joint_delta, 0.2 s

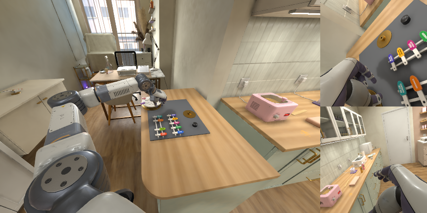R joints 38 87 25 135 -105 88 -79, 406 -349 424, 73 41 -55, 62 -73 28, 96, tips 15 -12 123, 21 106 124, 4 106 125, -13 107 122, -28 104 102. L joints 85 83 -79 102 80 -56 -9, 549 471 100, 12 25 -96, -91 42 -1, 13, tips 15 -27 125, 15 -67 126, 7 -44 74, -9 -40 66, -21 -39 60. Torso joints 623. Base. Head 43 34. Camera 115 60 493, 61 56 -56, 68 -73 0

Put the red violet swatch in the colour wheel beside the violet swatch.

L484480512466654510254501t500500500i500500500m500500500r500500500l500500500 B500500500 E500500
